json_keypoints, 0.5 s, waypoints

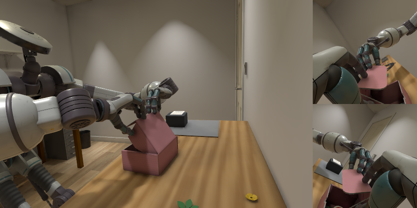R 735 -110 179, 19 61 -76, 22 73 64, 53, tips 21 22 154, 30 96 154, 6 94 154. L 753 46 177, 5 -64 -76, -3 76 -65, 56, tips 22 -21 153, 30 -99 155, 6 -96 155. Base. Camera 1033 -727 351, -32 93 -16, 95 32 -6
{"right": {"points": [711.5, -184.0, 270.6, 727.1, -137.1, 155.4, 742.8, -83.6, 202.3], "thumb": [21.5, 22.0, 153.7], "index": [29.8, 96.5, 154.5], "middle": [5.6, 94.0, 154.4]}, "left": {"points": [747.4, 123.1, 268.4, 751.9, 75.0, 152.1, 754.3, 16.7, 201.3], "thumb": [21.5, -20.7, 153.0], "index": [30.4, -99.2, 154.6], "middle": [5.9, -95.7, 154.7]}, "base": [0.0, 0.0, 0.000]}

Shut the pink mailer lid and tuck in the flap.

{"right": {"points": [711.9, -185.3, 255.7, 719.5, -137.6, 140.5, 727.3, -84.0, 184.2], "thumb": [21.8, 23.9, 153.6], "index": [29.5, 94.3, 154.4], "middle": [5.9, 93.7, 153.8]}, "left": {"points": [747.6, 123.1, 253.2, 743.6, 72.0, 140.3, 738.9, 24.1, 179.2], "thumb": [21.0, -23.6, 152.8], "index": [30.2, -96.0, 154.8], "middle": [6.3, -95.2, 154.8]}, "base": [0.0, -0.1, 0.000]}
